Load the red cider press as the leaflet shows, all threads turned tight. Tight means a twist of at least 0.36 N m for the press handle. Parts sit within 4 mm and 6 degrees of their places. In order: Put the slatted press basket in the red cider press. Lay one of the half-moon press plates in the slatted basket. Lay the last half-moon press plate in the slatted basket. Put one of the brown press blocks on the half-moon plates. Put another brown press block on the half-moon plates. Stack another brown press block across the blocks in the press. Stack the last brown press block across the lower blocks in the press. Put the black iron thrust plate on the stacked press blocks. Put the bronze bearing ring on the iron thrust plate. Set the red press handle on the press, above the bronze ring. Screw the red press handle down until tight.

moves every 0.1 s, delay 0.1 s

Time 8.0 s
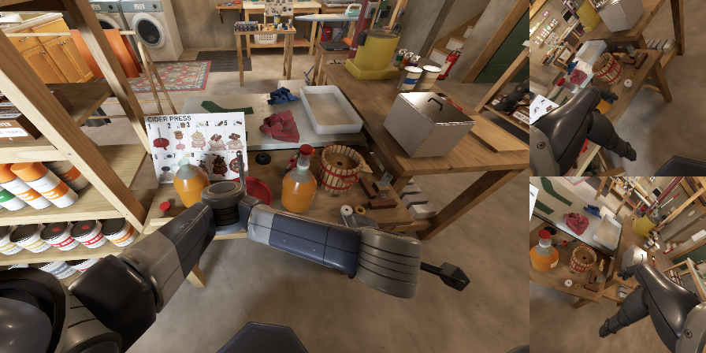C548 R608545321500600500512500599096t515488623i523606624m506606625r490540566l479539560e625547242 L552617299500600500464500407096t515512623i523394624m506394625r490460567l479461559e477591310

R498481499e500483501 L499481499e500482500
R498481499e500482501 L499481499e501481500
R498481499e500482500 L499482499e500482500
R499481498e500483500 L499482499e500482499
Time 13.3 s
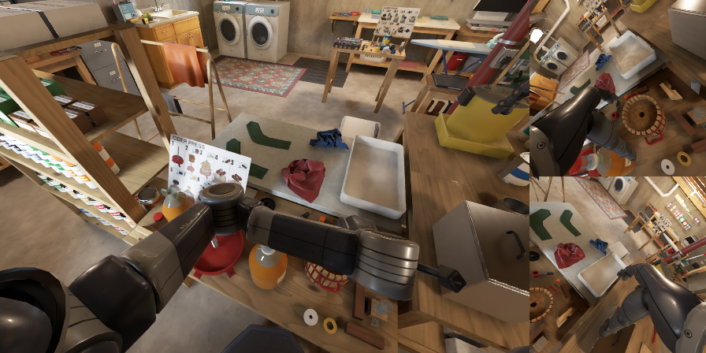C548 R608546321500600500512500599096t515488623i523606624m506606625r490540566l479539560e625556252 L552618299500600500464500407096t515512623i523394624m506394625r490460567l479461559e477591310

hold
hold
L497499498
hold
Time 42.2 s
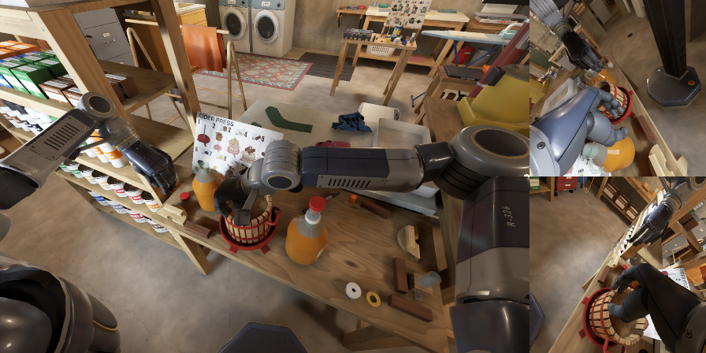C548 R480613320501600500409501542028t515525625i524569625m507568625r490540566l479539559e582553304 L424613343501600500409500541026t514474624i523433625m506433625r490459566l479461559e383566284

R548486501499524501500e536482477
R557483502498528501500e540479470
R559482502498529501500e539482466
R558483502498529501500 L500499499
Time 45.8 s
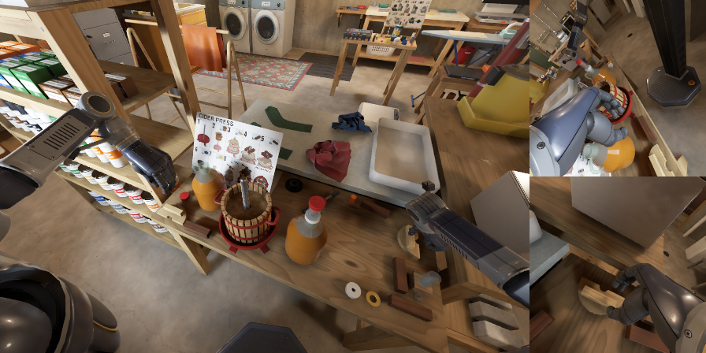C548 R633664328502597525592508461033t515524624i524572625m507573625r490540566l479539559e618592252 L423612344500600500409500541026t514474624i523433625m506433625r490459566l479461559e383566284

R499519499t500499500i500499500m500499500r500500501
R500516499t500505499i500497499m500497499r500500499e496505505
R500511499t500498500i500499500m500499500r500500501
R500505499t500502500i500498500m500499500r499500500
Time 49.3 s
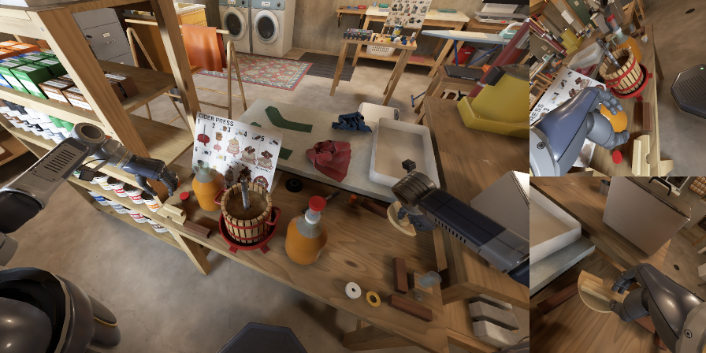C548 R614643338497597524598507483014t515534623i524563625m506563624r490543556l478542551e620582259 L415630352508599494402507483039t515481624i523427625m506426625r490459566l479461559e381577278

R459457519500485500500e495480524 L486528512499473497500
R459456519501485501500e492478526 L485527512499473496500
R459456519501485501500e490478526 L485528512499473496500
R459457519500484500500e487480527 L486528511500473496500
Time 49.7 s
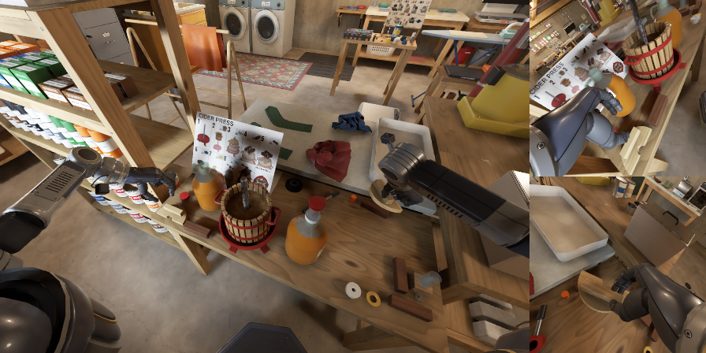C548 R593621348491597523599507509014t515534623i523563625m506563624r490543556l478542551e617570272 L408644359517598495420511440039t515481624i523427625m506426625r490459566l479461559e382586272

R459457519500484500500e485479527 L487527511500473496500
R459457519500485501500e483476527 L487526511501474496500
R458458518500485501500e481477527 L489523509501477497500
R453462512501484500500e479480524 L492516506501483498500
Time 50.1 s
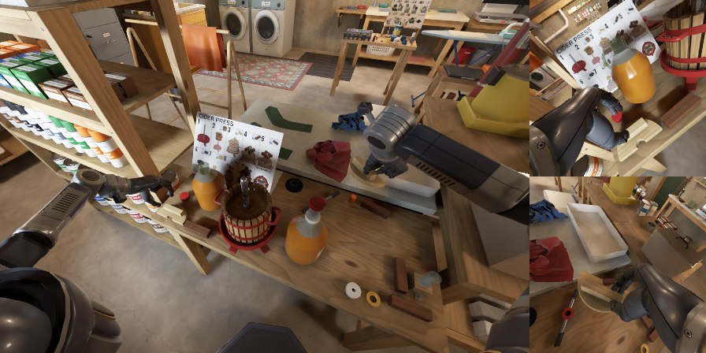C548 R577605355486597520595508529014t515534623i523563625m506563624r490543556l478542551e612562281 L403655364523597502447515416039t515481624i523427625m506426625r490459566l479461559e383592268

R449468505501483500500e480483521 L495510504501490499500
R445478495500483500500e480489519 L498505501501495500500
R442487486500484501500e478495519
R442495480500485501500e477497518 L501499498500500500500
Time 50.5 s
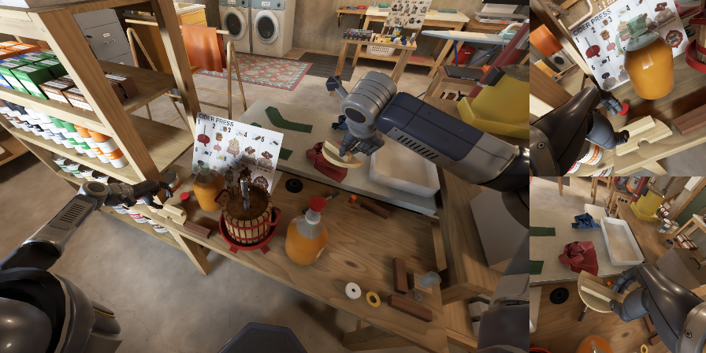C548 R551591357481597515583507555014t515534623i523563625m506563624r490543556l478542551e600555293 L400661366525597508464517408039t515481624i523427625m506426625r490459566l479461559e385596265

R443497477501485500500t504526489m499489496e475497518
R443499476501485500500e474487516
R442500476500485501500e472484515
R443500476500485501500e468492516
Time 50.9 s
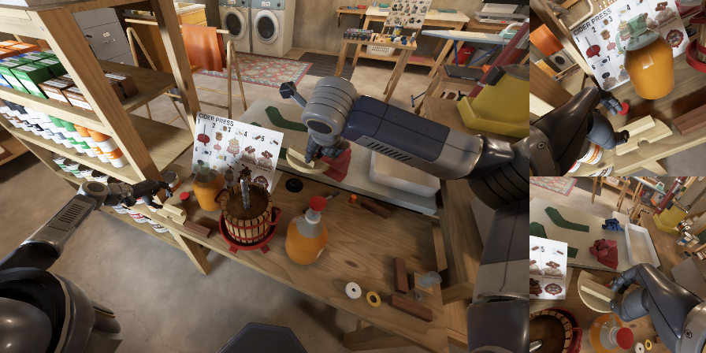C548 R528590349479597512571507570014t515534623i523563625m506563624r490543556l478542551e592552298 L400661366525597508464517408039t515481624i523427625m506426625r490459566l479461559e385596265

R443499476500485501500e465497516
R443499477500485500500e463497515
R444501477500485500500e461499513
R452511480500487501500e466505510
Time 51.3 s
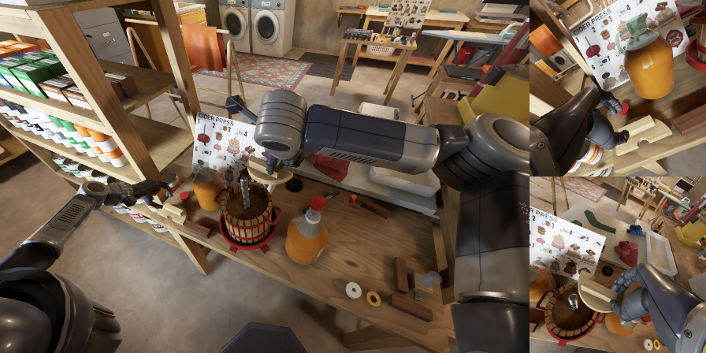C548 R499590338477597506550507586014t515534623i523563625m506563624r490543556l478542551e572549307 L400661366525597508463517408039t515481624i523427625m506426625r490459566l479461559e385596265

R463523485500490501500
R480535493500494501500
R495542499
R502544501e502522501
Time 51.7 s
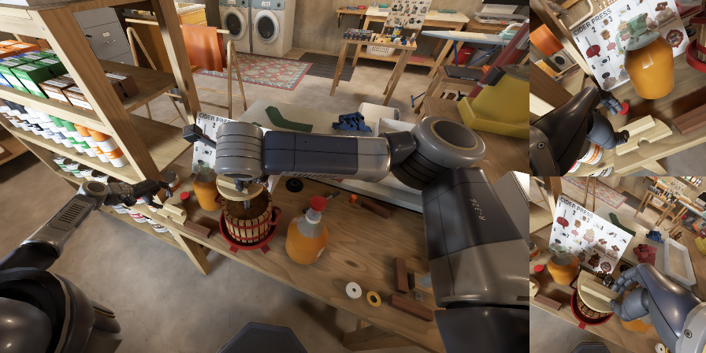C548 R485602333476597502539508592014t515534623i523563625m506563624r490543556l478542551e565557309 L401661366525597508464517408039t515481624i523427625m506426625r490459566l479461559e385596265

R503542502e502525500 Le501500501
R503536501
R502527500500500500500
R501514500
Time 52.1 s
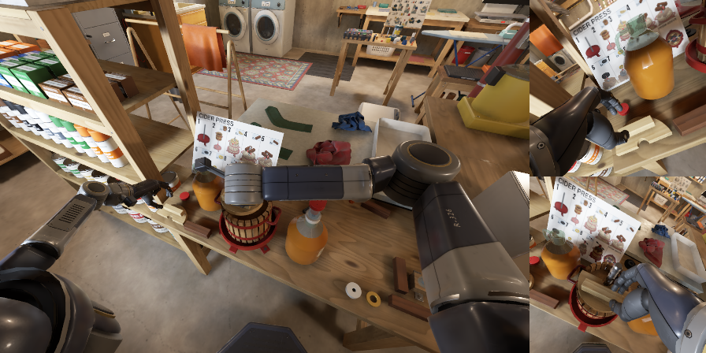C548 R485619334475597502539508592014t515534623i523563625m506563624r490543556l478542551e566565309 L400661366525597508463517408039t515481624i523427625m506426625r490459566l479461559e385596265

hold
hold
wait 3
R502498499
hold
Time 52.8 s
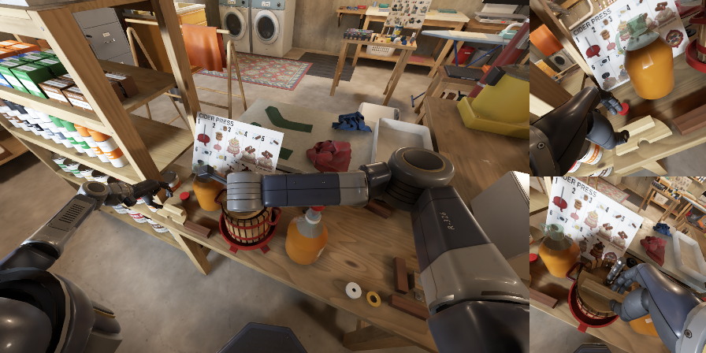C548 R485622334475597502539508592014t515534623i523563625m506563624r490543556l478542551e566567309 L401661366525597508463517408039t515481624i523427625m506426625r490459566l479461559e385596265

hold
hold
R504502501502501501500
R506504502503502502500
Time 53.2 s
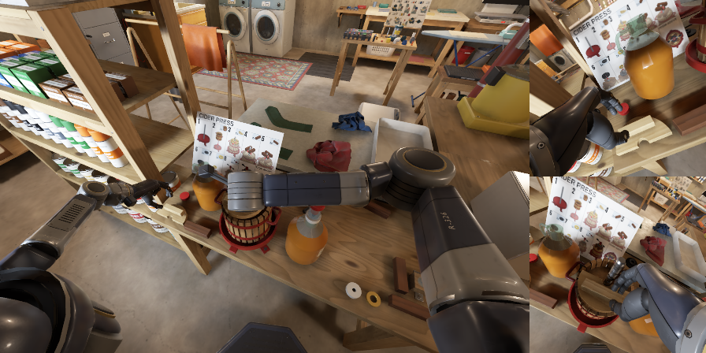C548 R486622334475597503539507592014t515534623i523563625m506563624r490543556l478542551e566567309 L400661366525597508463517408039t515481624i523427625m506426625r490459566l479461559e385596265

R505504502503501502500
R503504501503500501500
R502507500
R501510499
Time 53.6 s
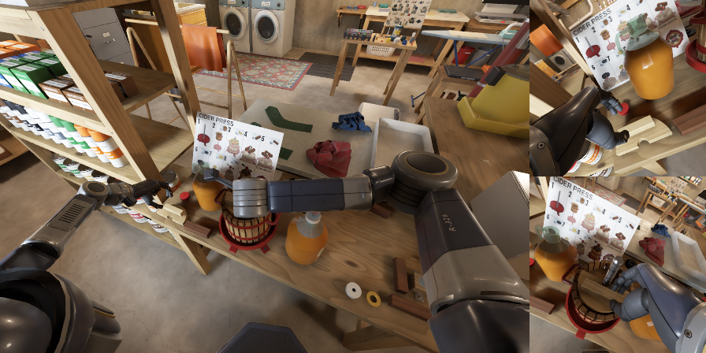C548 R487625336473596507540504592014t515534623i523563625m506563624r490543556l478542551e568568308 L400661366525597508463517408039t515481624i523427625m506426625r490459566l479461559e385596265

R501512499499500500500
R501514499498500501500
R501514499498500501500e500506499
R501513499e498503500
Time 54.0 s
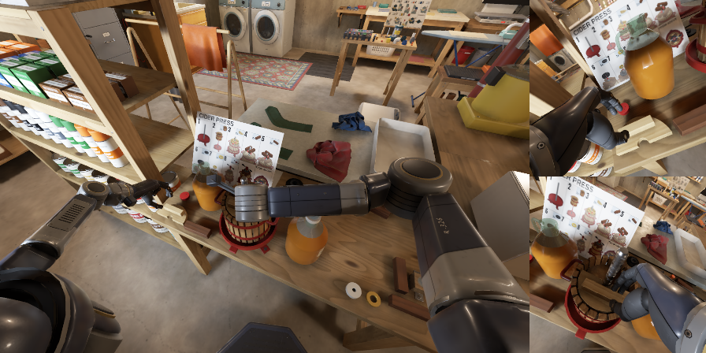C548 R487631336473596505540507591014t515534623i523563625m506563624r490543556l478542551e568572308 L400661366525597508463517408039t515481624i523427625m506426625r490459566l479461559e385596265

R500509499
R501505499
hold
hold
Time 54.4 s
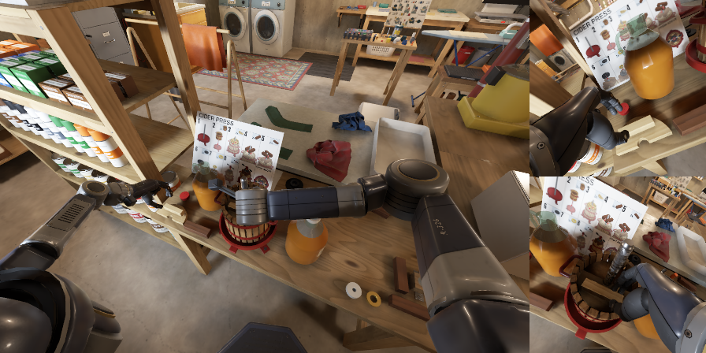C548 R487634336473596505540507591014t515534623i523563625m506563624r490543556l478542551e568573308 L400660366525597508463517408039t515481624i523427625m506426625r490459566l479461559e385596265

R501500499
hold
Rt502520493i498489497m500492497
Rt501507498i499496499m500497499
Rt500499500i500501500m500501500
R501498499499500501500t500498500i500502500m500502500
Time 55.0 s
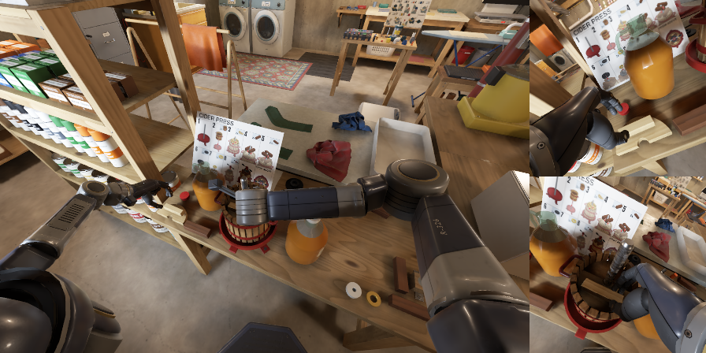C548 R487634336473596505540507591016t515533623i523563625m506564624r490543556l478542551e568573308 L400660366525597508463517408039t515481624i523427625m506426625r490459566l479461559e385596265

R501495498t500501500i501500500m500501500
R501489498500500500500t500500499i500501500m500501500
R501484499t500497500i500503500m500503500
R502479498t500495500i500503500r500499502l500499501
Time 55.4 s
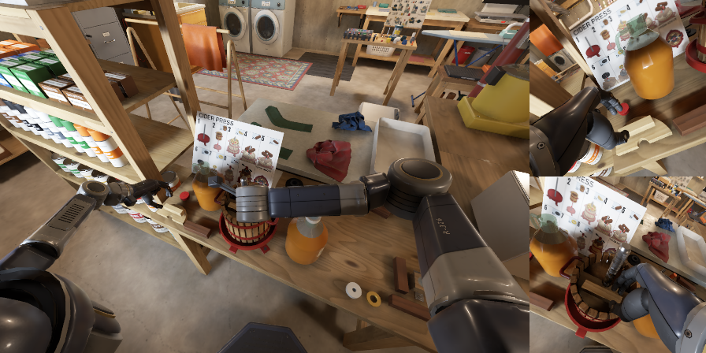C548 R487630336473596504540508591020t515531623i523565625m506566624r490543556l478542551e568571308 L400660366525597508463517408039t515481624i523427625m506426625r490459566l479461559e385596265

R503477498t500495501i500503500r500498504l500499504e502488501
R502484498t500496501m500501501r500499503l500499503e501490501
Rr500499506l501498505
Rl501500503
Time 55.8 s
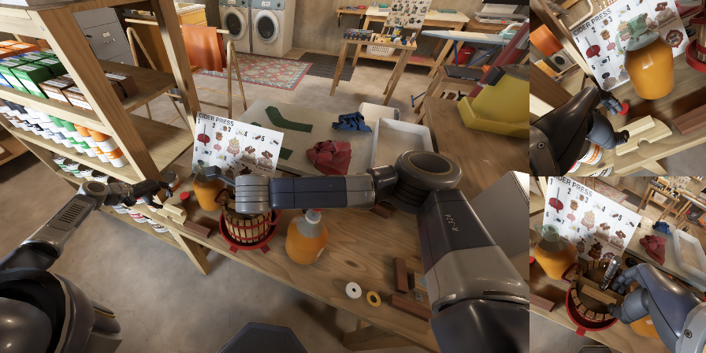C548 R488624336473596504540508591028t515526624i523568625m506569625r490541560l478540554e569568308 L400661366525597508463517408039t515481624i523427625m506426625r490459566l479461559e385596265

R501500499r500500504l500500503
Rr500500502l500500502
Rr500500502
Rl501500501 L501503499t500496500i500501500m500501500
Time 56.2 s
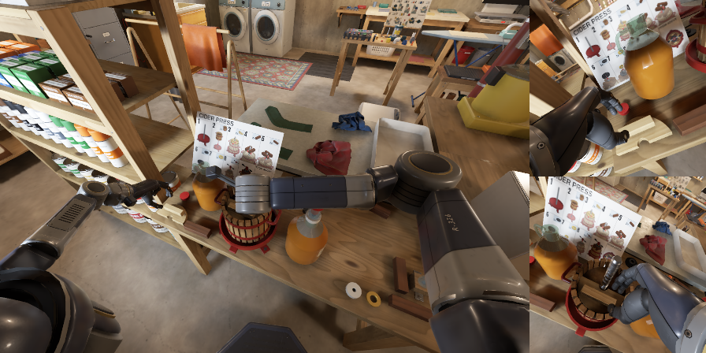C548 R488624336473596504540508591028t515525624i523568625m506569625r490541564l478540558e569568308 L400661366525597508463517408039t515481624i523427625m506426625r490459566l479461559e385596265

Rr500500502l501500501 L501512499t500491499i500504499m500504499r500500499l500500499
Rr500499501 L502519500t500496500i500502500m500502500r500501500l501500500
L502520500t500492498i500504499m500504499r500500499l500500499
Rl500499501 L501518499t499500500i500499500m500501500r500500501l500500501
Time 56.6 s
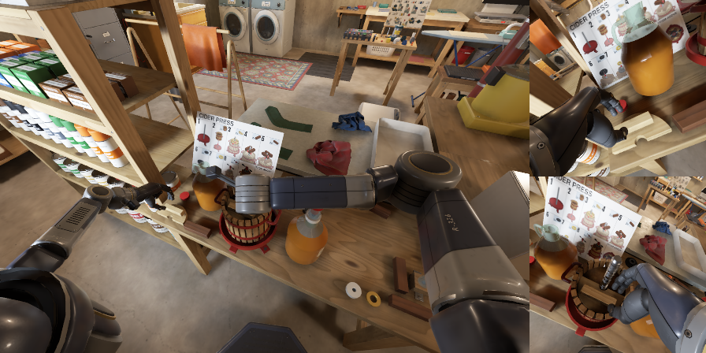C548 R488624336473596504540508591028t515525624i523568625m506569625r490540566l479540559e569568308 L401668366525597507463517408029t515474624i523430625m506429625r490460565l479461559e388600267

L500515499t500495499i500502500m500503499r500500499l500500499
L501510499t500502501i500499501m500500501r500500501l500500501
Lt501496500i500503500m500503500r500500499l500500499
Lt500504501i500501500m500499501r500500501l500500501
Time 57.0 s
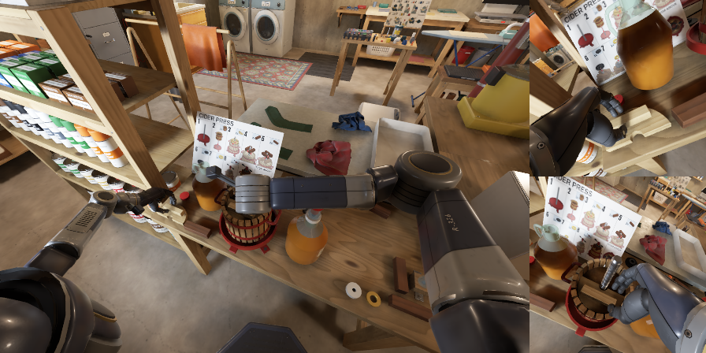C548 R488624335473596504540508591028t515525624i523568625m506569625r490540566l478539560e569568308 L401673366525597508463517408026t515472624i523430625m506431625r490460565l479461559e390602268

Lt500499500i500504500m500503500
Lt500498500i500511500m500510500
L501499499t500491500m500511500
Lt500493499i500502499m500503499r500500499l500500499
Lt501482494i499503497m500503496r500500497l501500498
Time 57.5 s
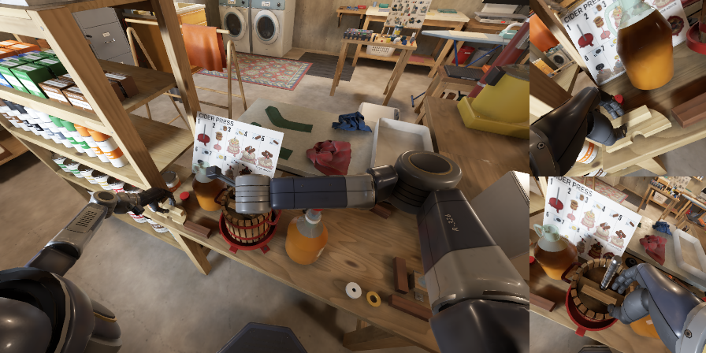C548 R488624336473596504540508591028t515525624i523568625m506569625r490540566l478539560e569568308 L401673367525597508464517408017t515471624i524439626m506439626r490460566l478461560e390603268

L501500498t503472488i498509495m499509493l501500497
Lt503473488i498512495m499513493r500500497
L501499499t503475490i498515496m499515494r500500497l501500497
Li498515495r500500497
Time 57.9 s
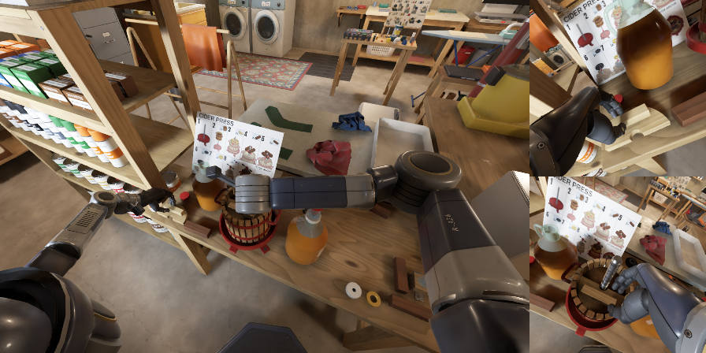C548 R488624335473596504540508591028t515525624i523568625m506569625r490540566l478539560e569568308 L401673366525597507463517408014t515466623i523436624m506436624r490460563l479461557e390603268

Lr500500497l501499498
Lt503474489r500500497l500500498
hold
Lr500499498l500500498
R503498497t500495500i500505500m500505500 L500497499
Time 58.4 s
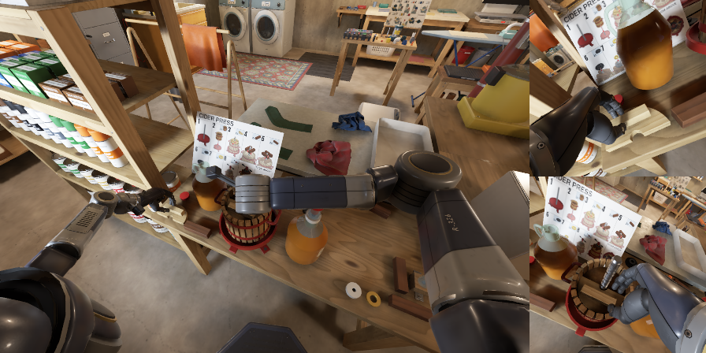C548 R488624336473596504540508591028t515525624i523568625m506569625r490540566l478539560e569568308 L401673366525597508464517408014t515466623i523437625m506437625r491460558l479461553e390603268

R512495490500496500500t500490500i500510500m500510500 L501485499
R523491481500491499500 L503470498r499499499l500499499e488485493
R536486471501487499500 L511458492e483479485
R544483463501484499500 L521454485t503473489i498511497m499516493r499499499e482478478
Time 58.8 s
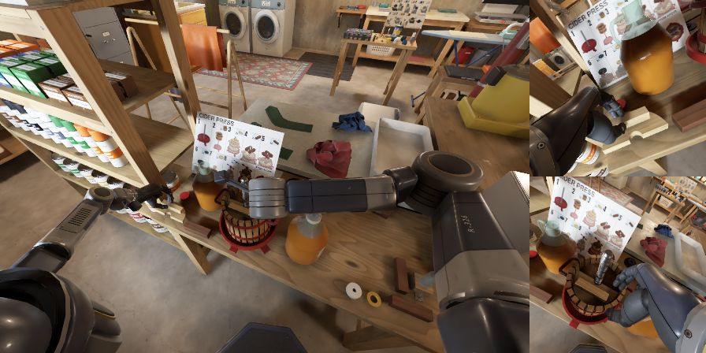C548 R495621330473596502531507595046t515516624i524578625m506578625r490540566l478539560e576567306 L402665366525597508464517408012t515466623i523440624m506437625r490459557l479460552e388600266

R548482460500483498500 L530453479e482476476
R547482460500482498500 L534452476r500499499l500499499e483472477
R546482461500482498500 L536452475e485468481
R546483462500482498500 L537454476e488467486
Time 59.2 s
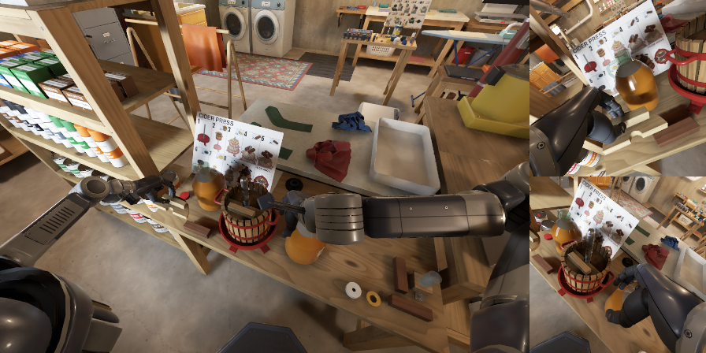C548 R517613311477597495503505600048t515515624i524578625m506579625r490540566l478539560e607559287 L416642356524597508464517408012t516465623i522440625m505437625r490458556l478459551e377585254

R545483462500483498500 L537456478e490466491
R544484464501484499500e545500406 L537457480e492466496
R545488468500484499500e532528396 L539464490e495468510
R545492472500483499500e513545394 L543472501t501474489m500517492r500499500e498472526
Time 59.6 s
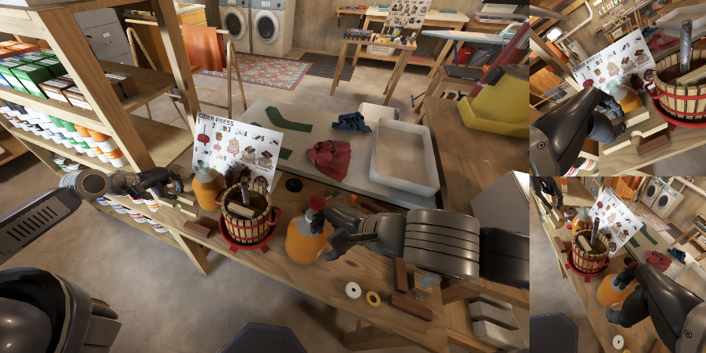C548 R534607297480598492481505598048t515515624i524578625m506579625r490540566l478539560e624557259 L430626349524597508464517408012t516465623i522440625m505437625r490458556l478459551e374573251

R546498480501483499500e496541402 L545480512e504477537
R547508491502482499500e484532421 L543488522
R548516500501482498500e483528448 L542495530
R550525508501482498500e486523473 L545498534
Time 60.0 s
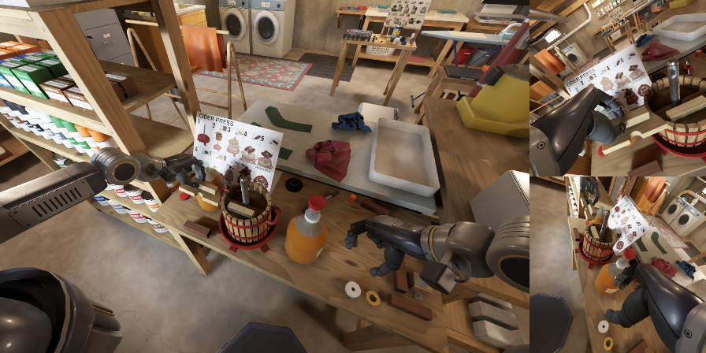C548 R557609291484598488454503588048t515515624i524578625m506579625r490540566l478539560e622577213 L451619358525597507463516408012t515465624i522440625m506437625r490457556l478459551e377562273

R551531514502481498500 L548499535
R551534516502481498500 L550500529
R550534516502482499500 L548502518
R549534516502482499500e503509520 L541504497
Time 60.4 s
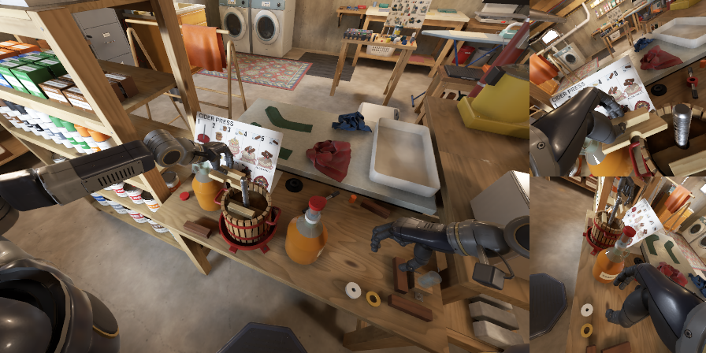C548 R579624297489598487431502573048t515515624i524578625m506579625r490540566l478539560e619586212 L472619370525597507463516408012t515465624i522440625m506437625r490457556l478459551e388564294

R549534516502482498500e506504526 L531506478
R549533516502482498500 L522506472
R549533517503482499500 L514504476
R547535517503483499500 L507502486e500503500
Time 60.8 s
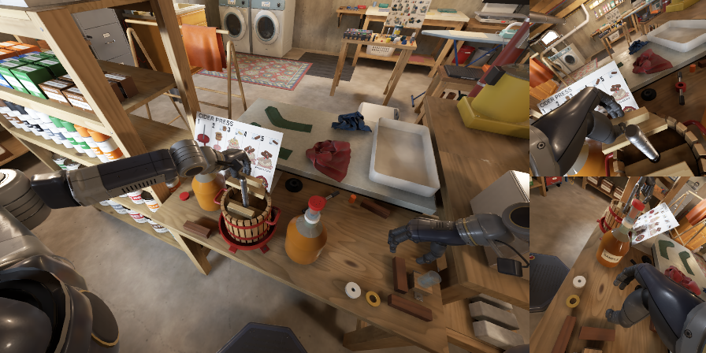C548 R598637304492599487416501554048t515515624i524578625m506579625r490540566l478539560e620588221 L483622362525597508463517408012t515465624i522440625m506437625r490457556l478459551e391568297

R543538515502484499500
R532540511501488499500
R519540506501493499500e496508525
R508535501e495509514
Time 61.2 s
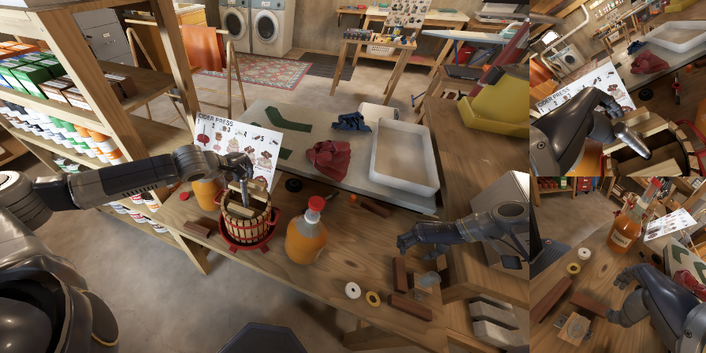C548 R614654310494599488407499536048t515515624i524578625m506579625r490540566l478539560e620591237 L484622360525597508464517408012t515465624i522440625m506436626r490457556l478459551e391569296

R502527499e495509508
R500515499
hold
Lt501474488i499510496m500518491
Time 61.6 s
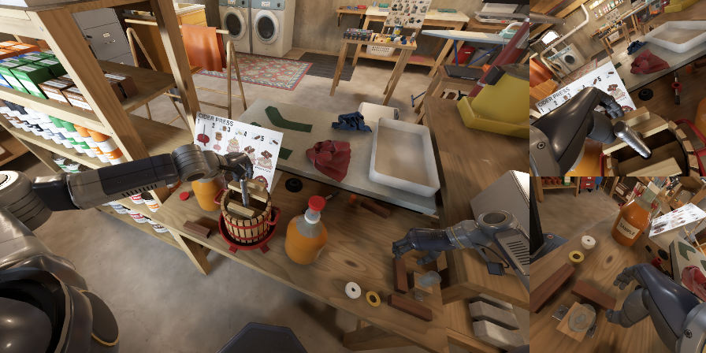C548 R616664310495599488406500535048t515515624i524578625m506579625r490540566l478539560e619594242 L484622360525597508464517408012t515465624i522440625m506437626r490457556l478459551e391568296

R499499499
hold
hold
R498499499 L499500499i499508497
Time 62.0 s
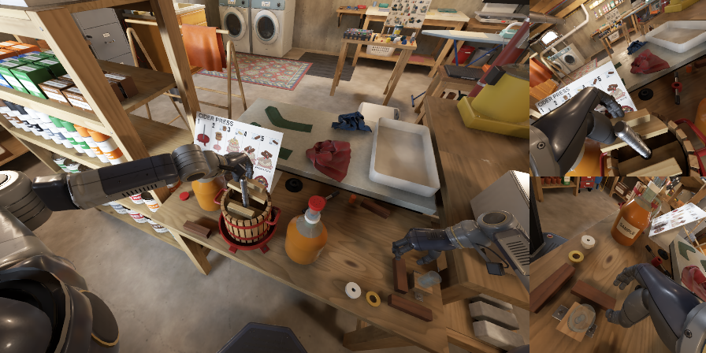C548 R616664310495599488406500535048t515515624i524578625m506579625r490540566l478539560e619594242 L484622360525597508463517408012t514466623i523441624m508436625r490457556l478459551e391568296

L498500499
L498500499
R499499500
hold
hold
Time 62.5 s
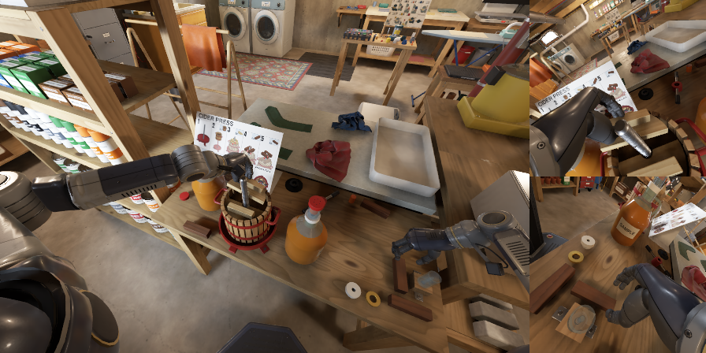C548 R615664310495599488406500535048t515515624i524578625m506579625r490540566l478539560e619594242 L484622360525597508463517408012t514466623i523441624m508436625r490457556l478459551e391568296

L498502494502496496500
L497503491503493493500
L497503492503495494500
L498504494502498497500t503473488i499507497m497519490
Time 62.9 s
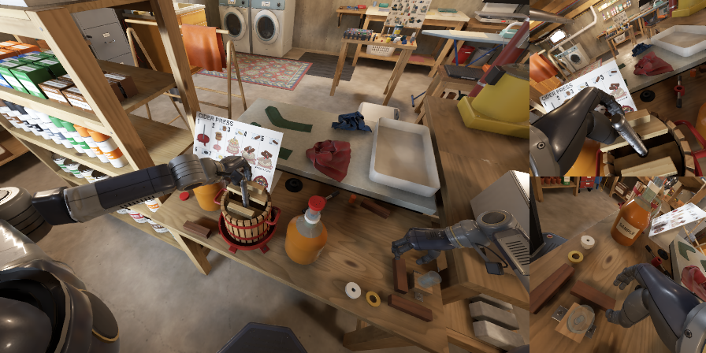C548 R615664310495599488406500535048t515515624i524578625m506579625r490540566l478539560e619594242 L483623358530595512470521407012t514466623i523441624m508436625r490457556l478459551e389574292

L499507496
L499510499
L500511500501500500500
L500510501503500499500
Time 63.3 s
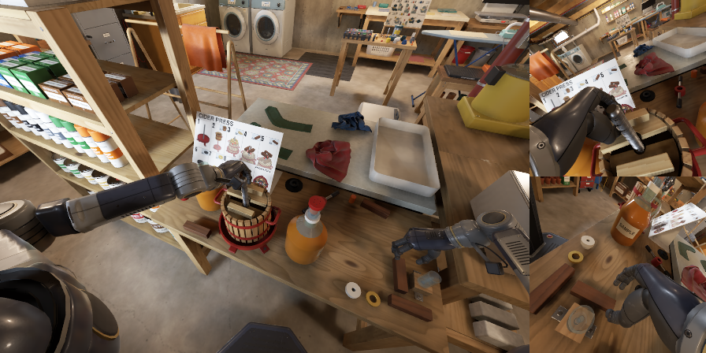C548 R615664310495599488406500535048t515515624i524578625m506579625r490540566l478539560e619594242 L483627357531594513471523407012t515465623i523441624m506437625r490457556l478459551e388580290

L500509500
L499510498e502506499
L499510499496500502500
L499509499491500504500
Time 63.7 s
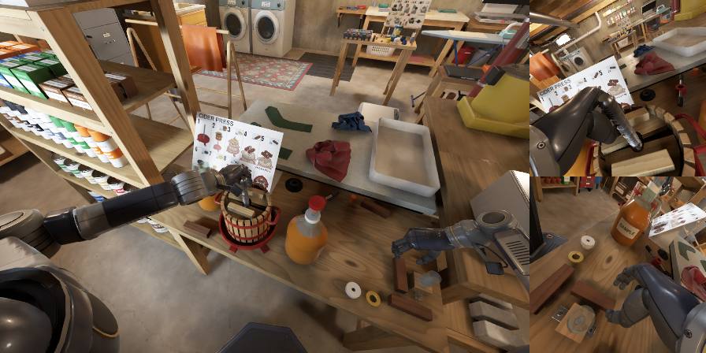C548 R615664310496599488406500535048t515515624i524578625m506579625r490540566l478539560e619594242 L483631357532594515472524407012t515465623i523440624m505437625r490457556l478459551e389584288

L500507498493500503500
L500508497
Lt502475489i498510497
hold
